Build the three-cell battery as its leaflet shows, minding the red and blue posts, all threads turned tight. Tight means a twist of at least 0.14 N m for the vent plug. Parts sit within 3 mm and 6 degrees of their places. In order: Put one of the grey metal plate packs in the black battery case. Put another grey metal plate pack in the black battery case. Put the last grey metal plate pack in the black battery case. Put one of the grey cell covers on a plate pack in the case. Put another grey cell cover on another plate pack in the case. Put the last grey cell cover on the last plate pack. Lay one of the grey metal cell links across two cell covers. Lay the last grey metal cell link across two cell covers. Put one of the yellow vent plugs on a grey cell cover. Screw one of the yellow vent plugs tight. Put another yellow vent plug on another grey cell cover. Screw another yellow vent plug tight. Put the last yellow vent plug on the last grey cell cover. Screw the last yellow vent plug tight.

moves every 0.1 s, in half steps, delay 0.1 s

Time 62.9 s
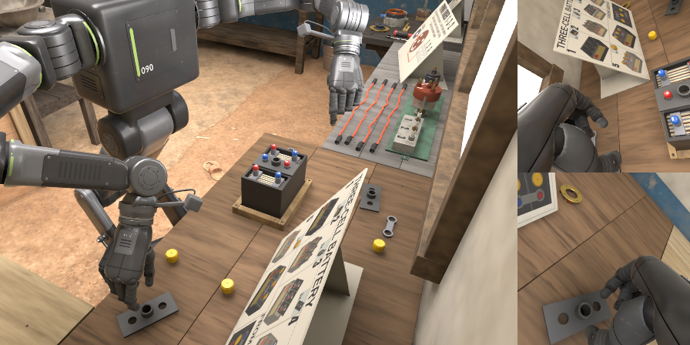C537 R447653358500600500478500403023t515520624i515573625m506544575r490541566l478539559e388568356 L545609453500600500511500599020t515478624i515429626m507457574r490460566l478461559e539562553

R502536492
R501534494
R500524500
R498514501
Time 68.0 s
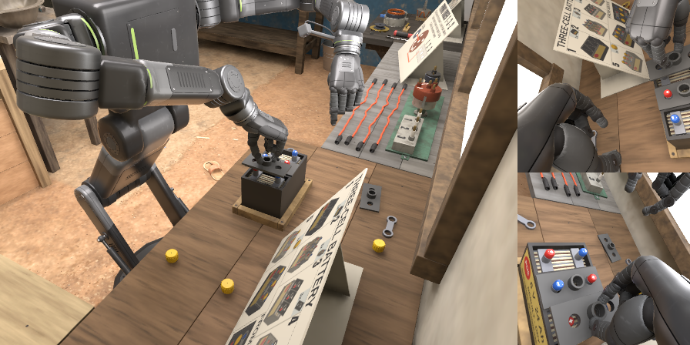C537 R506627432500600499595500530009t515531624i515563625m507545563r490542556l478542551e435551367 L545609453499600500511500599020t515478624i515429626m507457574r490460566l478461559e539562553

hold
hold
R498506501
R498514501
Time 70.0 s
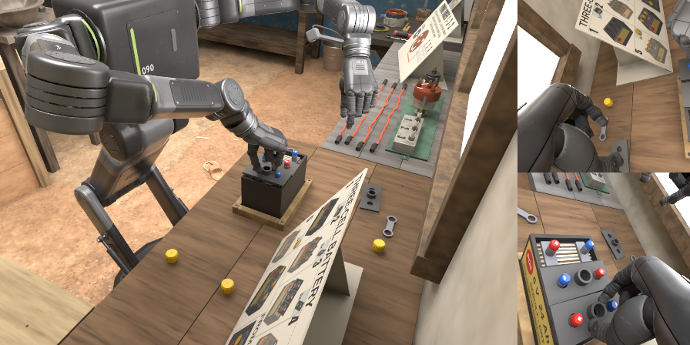C537 R506633432500600499596500529011t515529624i515565625m507545563r490543556l478542551e436555367 L553610451499600500494500600023t515479624i515427626m507456574r490460566l478461559e539562551

R434452433500524500500t500494500i500505500m500500502r500499501l500499501 L564580485500432500500
R423460424502528499500i500505500m500499505r500499502e393478466 L549590488499436498500
R420466420501528502500m500500506r500498506l501498505 L538600490501438497500
R420464420501528502500m500500506r500499504l501499504 L536604493501440497500
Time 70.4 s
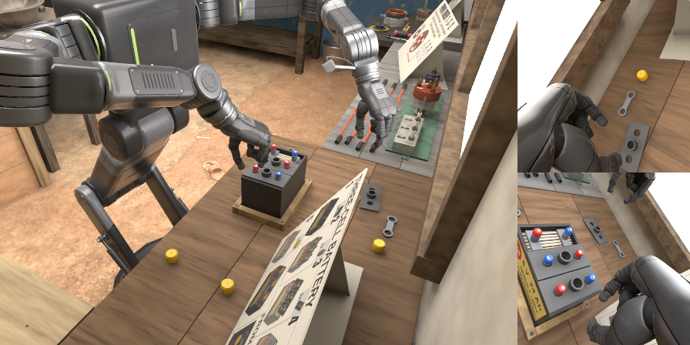C537 R495622420501600500599499515019t515524624i515570626m507545565r490542557l478541551e419549361 L569625448499600500447500585023t515480624i515427626m507456574r490460566l478461559e541566545

R422466422501528502500m499500505 L532598494499446498500e506544454
R420464420500530500500m499499504r500500502l501498503 L526588495499456498500
R419466421498530501500m500499503 L514568496501472497500
R418466420498530501500m500500502r500500502l500499502e372522515 L504550500
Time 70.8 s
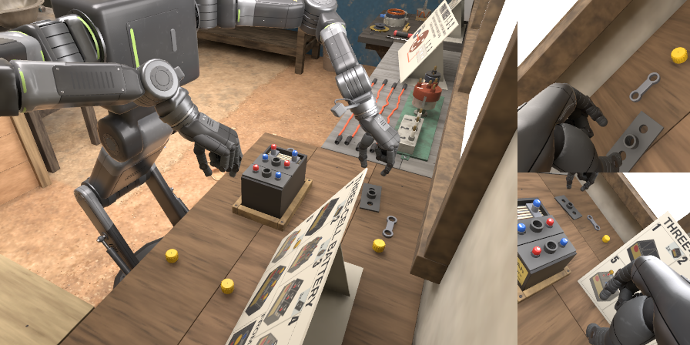C537 R479616404501600501600499494020t515522624i515572626m506544572r490541561l479539556e393549358 L576645447500600500420500560023t515480624i515427626m507456574r490460566l478461559e542574537

R419472419499530503500r500500502l500500501 L500524500499496498500
R419476419499530503500r500500502 L499510503
R419484419499528503500r500500502l500501501
R419488419498528501500r500500502
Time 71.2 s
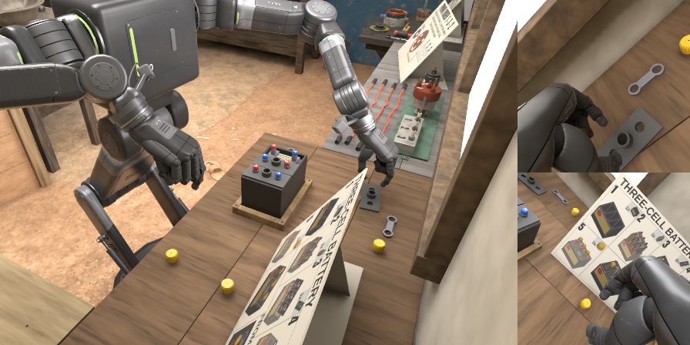C537 R463610388501600500596499473020t515522624i515572626m506544574r490541564l479538558e367557362 L577652446500600500416500555023t515480624i515427626m507456574r490460566l478461559e542578534

R417494415500530500500l500501501
R418496417500530500500
R422498419499528503500e436562553
R430498428499526503500
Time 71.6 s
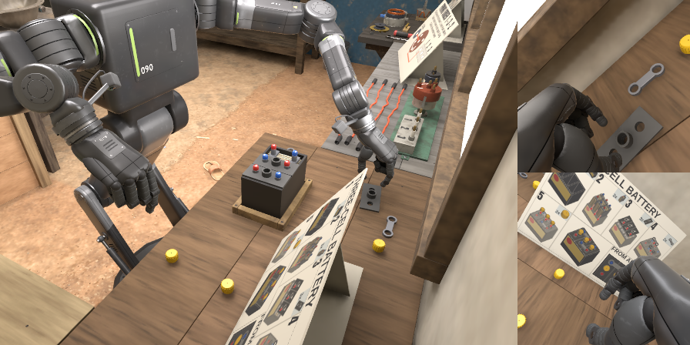C537 R449609373501600501590499457020t515522624i515572626m506544574r490541566l479539559e346571373 L577652447500600500416501555023t515480624i515427626m507456574r490460566l478461559e542578534

R444498443498520501500
R462500463498514501500
R481498481
R496498493
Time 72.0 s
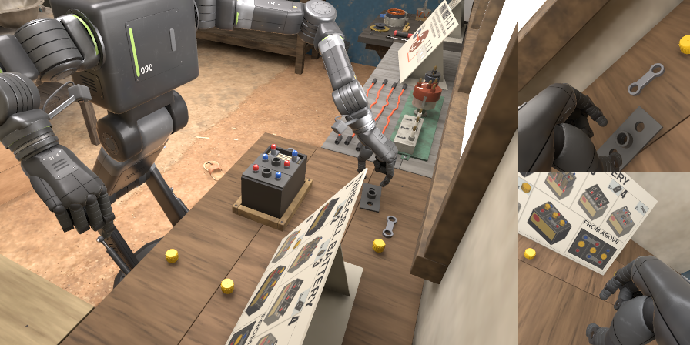C537 R435609359501600500582499442020t515522624i515572626m506544574r490541566l479539559e338579381 L577652447501600500416501555023t515480624i515427626m507456574r490460566l478461559e542578534

hold
hold
hold
hold
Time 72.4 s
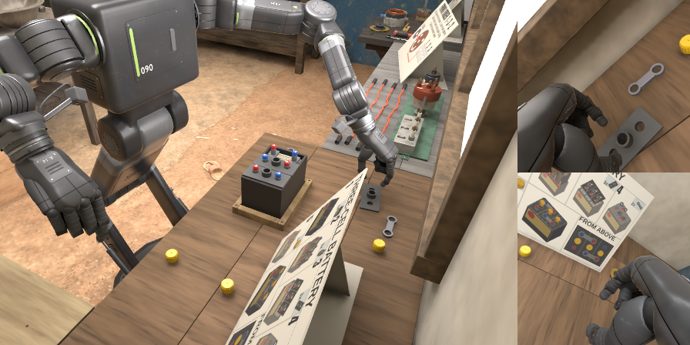C537 R434609358500600500581500441020t515522624i515572626m506544574r490541566l479539559e338579381 L577652447501600500416501555023t515480624i515427626m507456574r490460566l478461559e542578534

hold
R502498503 L501500502
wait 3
L502510499
L504522495501500502500
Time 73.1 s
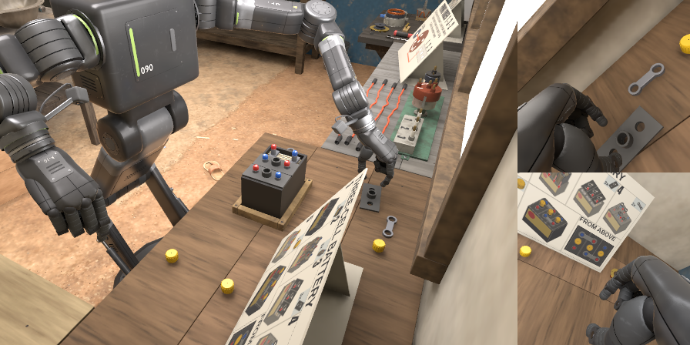C537 R434609358500600500581500442020t515522624i515572626m506544574r490541566l479539559e338579381 L577652447501600500416501555023t515480624i515427626m507456574r490460566l478461559e542578534

L503534493
L503536493
L501532494
L502524499
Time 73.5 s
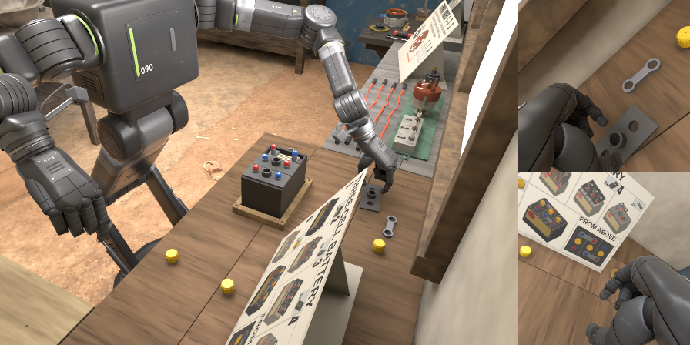C537 R434609358500600500581500442020t515522624i515572626m506544574r490541566l479539559e338579381 L577658445500600500417500555023t515480624i515427626m507456574r490460566l478461559e542581531

L501512502
L499504503
hold
Lt500497500i500504500
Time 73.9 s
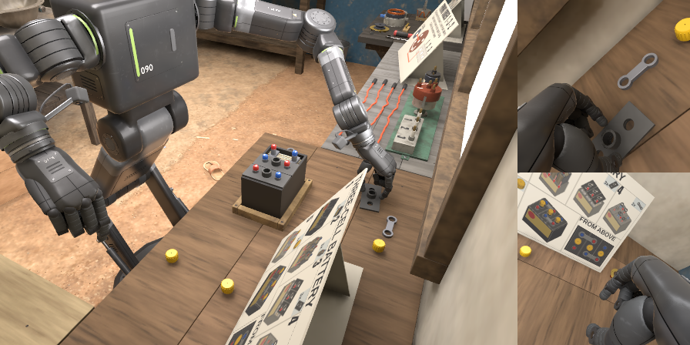C537 R434609358500600500581500442020t515522624i515572626m506544574r490541566l479539559e338579381 L578661445500600500416500555023t515480624i515427626m507456574r490460566l478461559e541583530

Lt500495500i500506500
Li500506500
Lt500496500i500506499
Lt500497500i500506499
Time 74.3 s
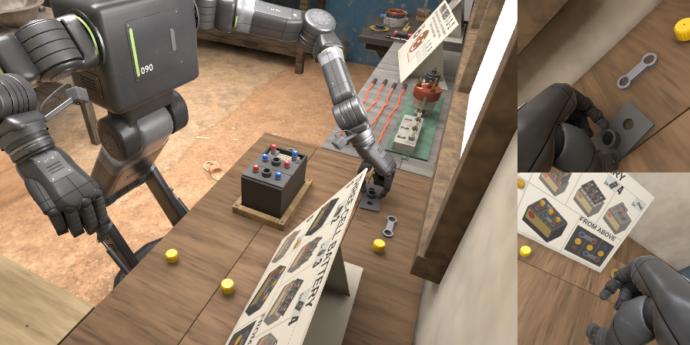C537 R434609358500600500581500442020t515522624i515572626m506544574r490541566l479539559e338579381 L577661445500600500416500555018t515476624i515431626m507456574r490460566l478461559e541583530

Lt500497500i500505500
Lt500496500
Lt500496500i500499500
Lt500495499i501505498
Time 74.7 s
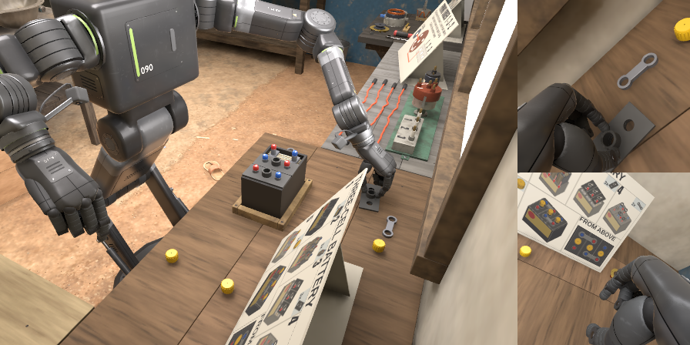C537 R434609358500600500581500442020t515522624i515572626m506544574r490541566l479539559e338579381 L577661445500600500416500555011t515473624i515437626m507456574r490460566l478461559e541583530

Lt501490497i502512496m500500497r500500497l501500498
Lt501485495i503518494
Lm500500497r500500497l501499497
Lt501484495m500500497r500500497
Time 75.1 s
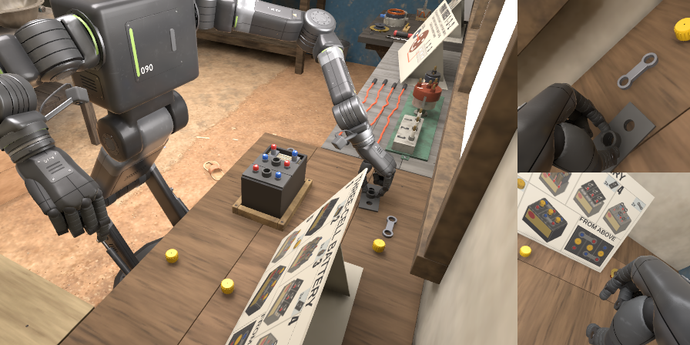C537 R434609358500600500581500442020t515522624i515572626m506544574r490541566l479539559e338579381 L577661445500600500416500555009t515471624i516438625m507456572r490460564l479461558e541583530

Lm500500497l500500498
Lm500500497r500500497l500500498
hold
L500492500m500500497r500499497l500499498
L500478500
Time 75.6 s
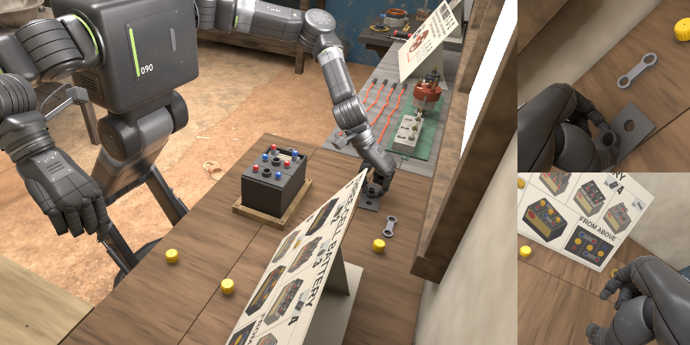C537 R434609358500600500581500442020t515522624i515572626m506544574r490541566l479539559e338579381 L577661445500600500416500555009t515471624i516438625m507456567r490460560l479460554e541583530

L495460503500506500500t502484496m500500497r500499498l500499498e505472511
L487444506500518500500
L471428507500534500500
L454416510500552500500t502484495m500499499r500499499l500499499
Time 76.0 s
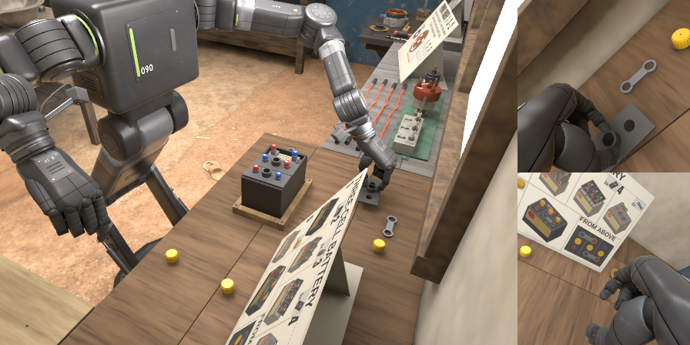C537 R434609358500600500581500442020t515522624i515572626m506544574r490541566l479539559e338579381 L576655445500600500419500559009t515471624i516439625m507456564r490459557l478459552e542579533

L441406512500568500500
L435402513501574502500
L426408514501578502500r499499499
L416418513499582503500
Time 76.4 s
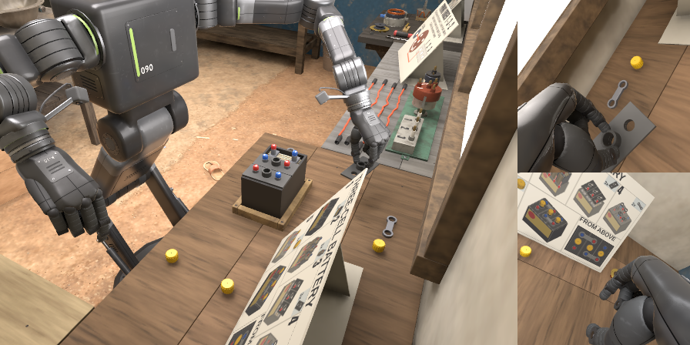C537 R434609358500600500581500442020t515522624i515572626m506544574r490541566l479539559e338579381 L565637447501600501451500587009t515471624i516438625m507455563r490458557l478458551e541569543

L403436515499584503500e493480533
L392456517499584503500e495490518
Re500502500 L385476521501580502500e495502510
L383486521499580503500e499506503
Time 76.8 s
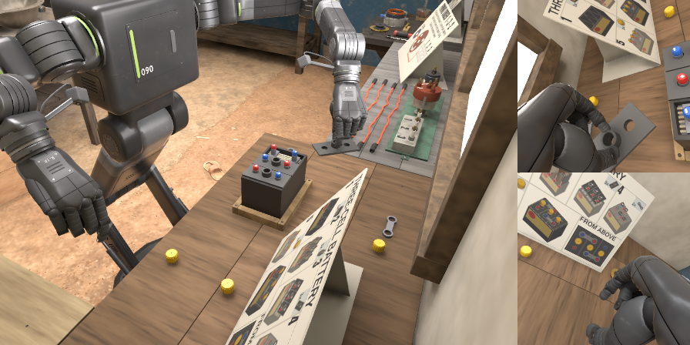C537 R434609358500600500581500442020t515522624i515572626m506544574r490541566l479539559e338580381 L546624450501600501505499600009t515471624i516438625m507455563r490457556l478458551e540565550

L385504521501574502500
L398502518501566502500
L420512513501550502500
L453526509501532502500
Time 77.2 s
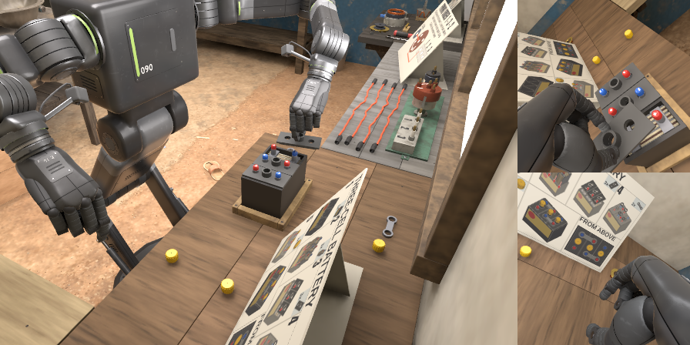C537 R434609358500600500581500442020t515522624i515572626m506544574r490541566l479539559e338580381 L524623454501600500553499585009t515471624i516438625m507455563r490457556l478458551e540566549

L481528503
L495518503501504502500
hold
hold
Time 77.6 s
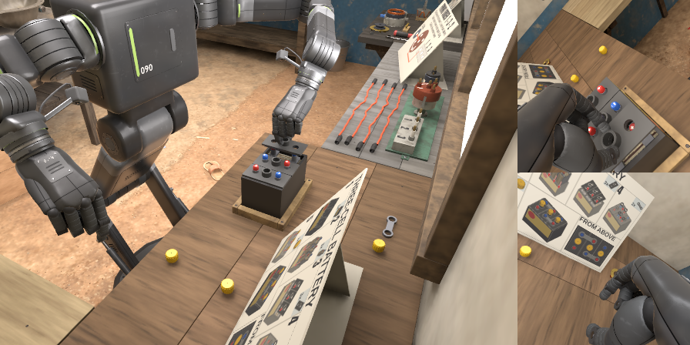C537 R434609358500600500581500442020t515522624i515572626m506544574r490541566l479539559e338580381 L517627455501600501565499576009t515471624i516438625m507455563r490457556l478458551e541569547

hold
L502504499
L502512499498502501500
L502520499
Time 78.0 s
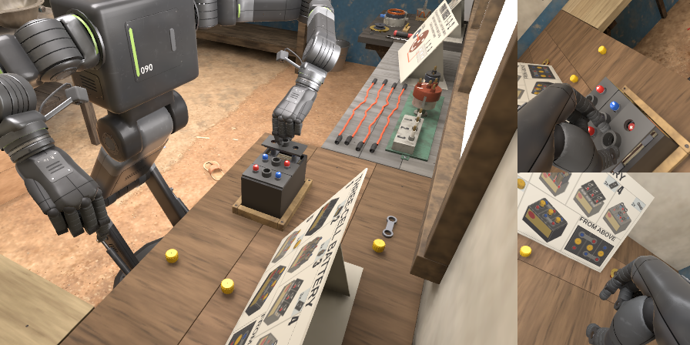C537 R434609358500600500581500442020t515522624i515572626m506544574r490541566l479539559e338580381 L517628455500600501565499576009t515471624i516438625m507455563r490457556l478458551e541569547

L502524499
L501522502
L501518502
L501514502
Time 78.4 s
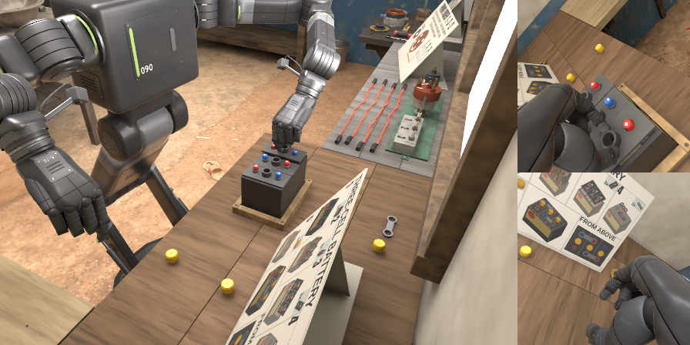C537 R434609358500600500581500442020t515522624i515572626m506544574r490541566l479539559e338580381 L517633455500600500566500575009t515471624i516438625m507455563r490457556l478458551e541572547

L501512502t503484495i502515495e500500493
L501508502e501494497
Le501496497
hold
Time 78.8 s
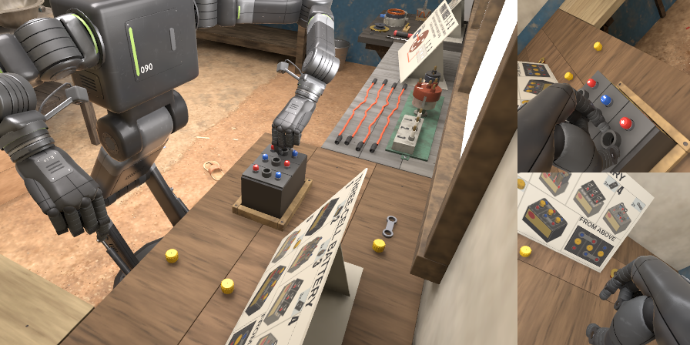C537 R434609358500600500581500442020t515522624i515572626m506544574r490541566l479539559e338580381 L517635455500600500566500575009t516471624i516438625m507455563r490457556l478458551e541572546

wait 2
Lt501492498i501508498
Lt500501500i500501500
Li500499500
Lt500501500i500498500
Lt500502500i500498500
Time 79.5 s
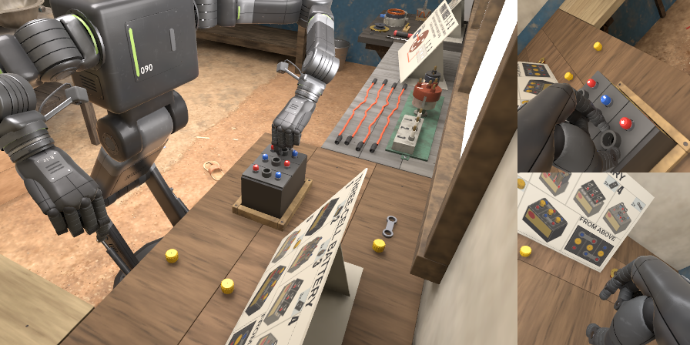C537 R434609358500600500581500442020t515522624i515572626m506544574r490541566l479539559e338580381 L517635455500600500566500575012t516473624i515437625m507455563r490457556l478458551e541572546

Lt500502500i500497500
Lt500505500i500494500m500500502r500500503l501502502
Lt500503500m500502507r500501504l500501503
Li500496500m500502508r501503504l501502505
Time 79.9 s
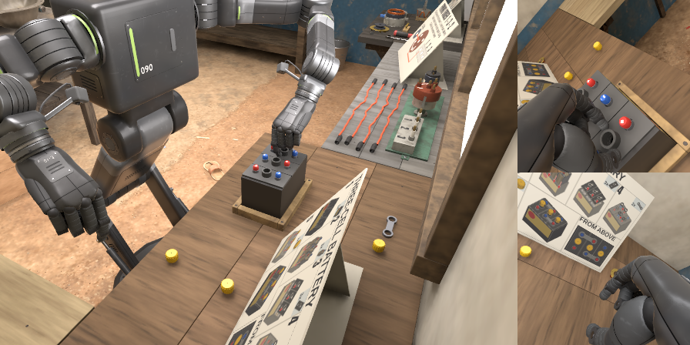C537 R434609358500600500581500442020t515522624i515572626m506544574r490541566l479539559e338580381 L518635455500600500566500575018t516476624i515432625m507455564r490458558l478459552e541572546

R501498502 Lm499501507r500501505l500501503
L501492502m499499504l500500503
L501482502t499501500m500499503r500500504l500500502
L501468502r500500502
